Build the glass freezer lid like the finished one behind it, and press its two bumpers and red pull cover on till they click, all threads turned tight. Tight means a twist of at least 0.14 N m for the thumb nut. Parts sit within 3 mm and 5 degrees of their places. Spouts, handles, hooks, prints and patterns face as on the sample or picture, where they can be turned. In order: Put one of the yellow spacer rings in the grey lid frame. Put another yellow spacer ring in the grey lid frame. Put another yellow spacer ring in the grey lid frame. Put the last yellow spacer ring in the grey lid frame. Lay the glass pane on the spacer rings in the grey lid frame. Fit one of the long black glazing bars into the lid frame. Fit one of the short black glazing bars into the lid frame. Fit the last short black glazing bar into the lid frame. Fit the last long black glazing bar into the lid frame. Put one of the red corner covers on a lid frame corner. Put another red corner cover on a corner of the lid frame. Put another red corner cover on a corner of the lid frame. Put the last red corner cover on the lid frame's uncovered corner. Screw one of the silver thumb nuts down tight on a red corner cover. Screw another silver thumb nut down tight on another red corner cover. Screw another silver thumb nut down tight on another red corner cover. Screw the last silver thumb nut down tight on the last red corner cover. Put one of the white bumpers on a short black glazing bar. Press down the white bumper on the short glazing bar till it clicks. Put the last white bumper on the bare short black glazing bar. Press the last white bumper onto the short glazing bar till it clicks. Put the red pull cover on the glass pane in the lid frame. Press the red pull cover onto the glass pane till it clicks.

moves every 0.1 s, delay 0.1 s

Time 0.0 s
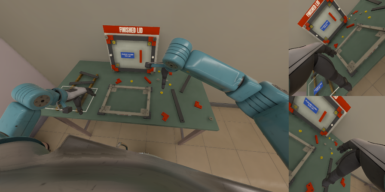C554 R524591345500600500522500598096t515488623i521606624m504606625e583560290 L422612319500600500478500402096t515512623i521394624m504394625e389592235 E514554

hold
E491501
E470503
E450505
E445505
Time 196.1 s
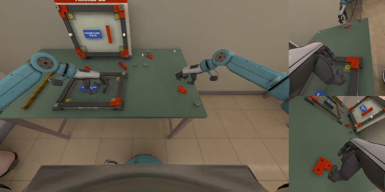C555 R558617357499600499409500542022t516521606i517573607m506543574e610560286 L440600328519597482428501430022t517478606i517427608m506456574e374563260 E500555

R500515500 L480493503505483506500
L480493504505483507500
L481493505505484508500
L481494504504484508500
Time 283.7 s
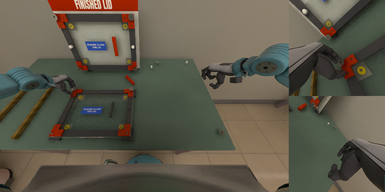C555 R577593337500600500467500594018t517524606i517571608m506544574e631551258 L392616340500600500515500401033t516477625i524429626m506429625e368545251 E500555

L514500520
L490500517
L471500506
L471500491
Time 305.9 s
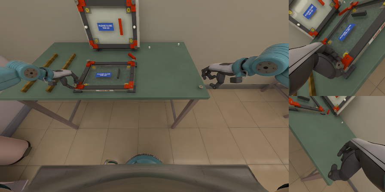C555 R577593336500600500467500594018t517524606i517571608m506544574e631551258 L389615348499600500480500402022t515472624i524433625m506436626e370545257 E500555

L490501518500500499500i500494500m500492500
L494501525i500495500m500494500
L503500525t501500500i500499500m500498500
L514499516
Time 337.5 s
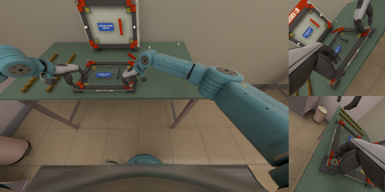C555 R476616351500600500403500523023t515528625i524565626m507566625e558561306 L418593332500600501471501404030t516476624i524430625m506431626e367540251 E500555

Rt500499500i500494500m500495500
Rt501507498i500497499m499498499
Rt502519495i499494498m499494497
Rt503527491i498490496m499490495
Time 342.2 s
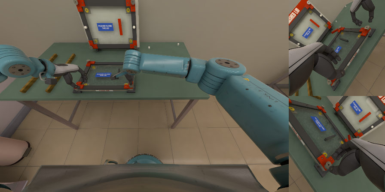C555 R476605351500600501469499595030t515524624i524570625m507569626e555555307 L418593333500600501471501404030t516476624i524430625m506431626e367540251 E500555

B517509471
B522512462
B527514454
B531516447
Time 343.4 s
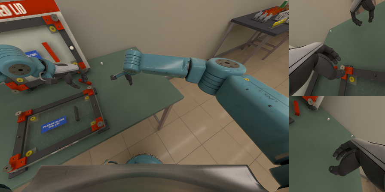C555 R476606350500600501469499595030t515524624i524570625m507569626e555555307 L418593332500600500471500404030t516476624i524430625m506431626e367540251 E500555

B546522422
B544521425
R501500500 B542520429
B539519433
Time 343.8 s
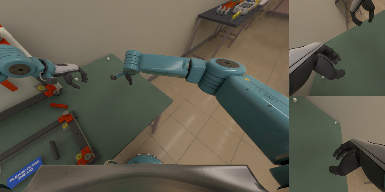C555 R476606350500600501469499595030t515524624i524570625m507569626e555555307 L418593332500600500471500404030t516476624i524430625m506431626e367540251 E500555

B536518439
B532516446
B527514453
B522512461
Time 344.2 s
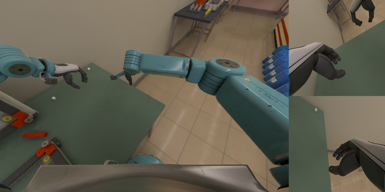C555 R476606350500600501469499595030t515524624i524570625m507569626e555555307 L418593332500600500471500404030t516476624i524430625m506431626e367540250 E500555

B517510470
B512507479
B507504488
hold
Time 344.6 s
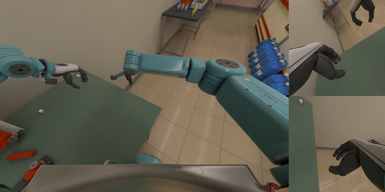C555 R476606350500600501469499595030t515524624i524570625m507569626e555555307 L418593332500600500471500404030t516476624i524430625m506431626e367540250 E500555

hold
hold
hold
hold
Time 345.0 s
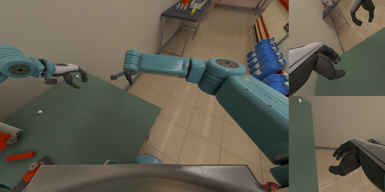C555 R476606350500600501469499595030t515524624i524570625m507569626e555555307 L418593332500600501471501404030t516476624i524430625m506431626e367540251 E500555

R512498498 L506504510t500496500i500504500m500504499
R525497496 L511508522500498500500t500497499i500501500m500502499
R538496495 L515512534500494500500t500489498i499505499m500506498
R545495493 L511514541500491500500t499500500i499500500m501500500
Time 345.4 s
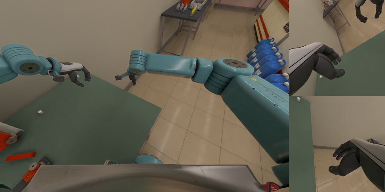C555 R483605350500600501469499595030t515524624i524570625m507569626e560555307 L421595339500600500473500404024t516472624i524433625m506433625e369541256 E500555

R548494492e549495493 L495513542500489500500t500493498i499504499m500503499
R550494492e549493490 L478511539500488500500t500503501i501500501m500499501
R550493492e548493486 L465508534501487500500t500498500i500501500m500501500
R550494492e547495482 L458506529501488500500t501491498i500504499m500505499
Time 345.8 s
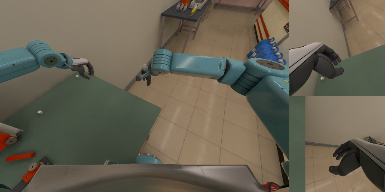C555 R506602346500600501469499595030t515524624i524570625m507569626e585553303 L414601357501600500491500400019t515469623i524435625m506435625e375543270 E500555

R550494492499499500500e545494479 L455505526501488501500t500503501i500499500m500499501
R550495492e544493476 L454506526501488501500i501498501
R550494492 L455506526500488500500
R550494492 L455506525500488500500
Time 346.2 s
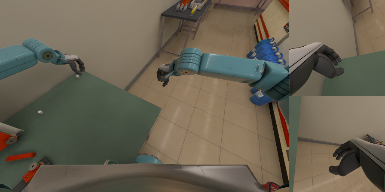C555 R528599343499600501468499595030t515524624i524570625m507569626e605550293 L395603368501600500509500400021t515471624i524434625m506435625e378545274 E500555

R550494492499500499500 L457508525501488501500
R550494492 L460513523501488501500
R550494492 L469521518500491500500
R550494492 L480526512500494501500
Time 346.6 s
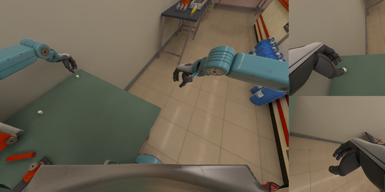C555 R546597341500600500468500595030t515524624i524570625m507569626e616548283 L380607376501600500523500403022t515472624i524434626m506434626e383547279 E500555

R549494492 L490525506500496501500
R548494493499500500500 L497520502
R543494494 L499512500
R536495494 L500505500
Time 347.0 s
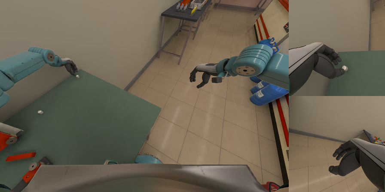C555 R569594338500600500468500595030t515524624i524570625m507569626e629544264 L376617378501600500528500404022t515472624i524434626m506434626e389553285 E500555

R528497495
R520498497
R511499499
hold
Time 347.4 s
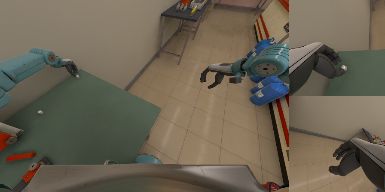C555 R578593336500600500468500595030t515524624i524570625m507569626e632543257 L376617378500600500528500404022t515472624i524434626m506434626e389553285 E500555

hold
R500500500
hold
L500501500
L499504501
L499508501500501500500
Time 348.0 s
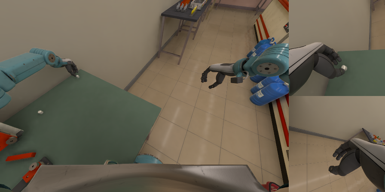C555 R578593336500600500468500595030t515524624i524570625m507569626e632543257 L376618378500600500528500404022t515472624i524434626m506434626e389553285 E500555

L500512501
L500512500e504502503
L500508500e502500502
L500504500t500494500i500506500m500506500e501501501
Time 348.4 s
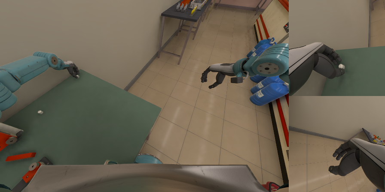C555 R578593336500600500468501595030t515524624i524570625m507569626e632543257 L375622378500600500527500404022t515472624i524434626m506434626e391554286 E500555

hold
L500502500i499506500m500506500
Lt500496500i499506500m500506500
Lt500501500i500506500m500501500
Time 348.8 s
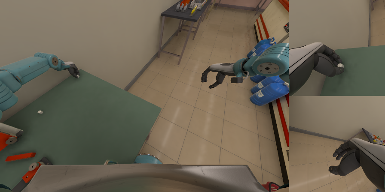C555 R578593336500600500468500595030t515524624i524570625m507569626e632543257 L376623379500600500527500404011t515467625i524441626m506441626e391555286 E500555

Lt500496499i500502499m500502499
Lt501489497i499503498m500503498
hold
hold
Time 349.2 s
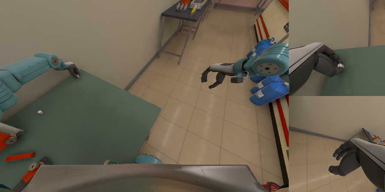C555 R578593336500600500468500595030t515524624i524570625m507569626e632543257 L376623378500600500527500404009t515466624i524441626m507441626e391555286 E500555

L500486500i499505498m500505498
L502472499i499506498
L510462495t501490497m499506498
L520461489
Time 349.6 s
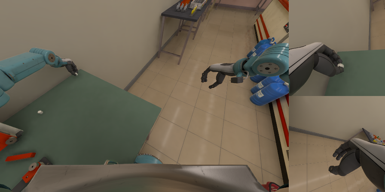C555 R578593336500600500468500595030t515524624i524570625m507569626e632543257 L377613378500600500527500404009t515466624i524442625m507442626e387550283 E500555

L532470482
L542484476t501488496i499506498m500506497
L547494473t501487496i499507498e487492485
L549498473500500499500e492494490
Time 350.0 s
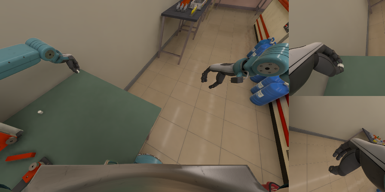C555 R578593336500600500468501595030t515524624i524570625m507569626e632543257 L393605369500600501527501404008t515465624i524442625m506442625e380544276 E500555

L549499472e495497494
Re500497500 L549499472e498499498
L547498470e499500499
L544498467
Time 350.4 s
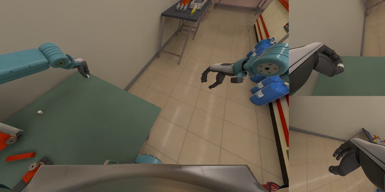C555 R578593336500600500468500595030t515524624i524570625m507569626e632542257 L414604357500600501527501404008t515465624i525442625m506442625e378543274 E500555

L540498462
L535498459
L529498455
L524498452e495498493
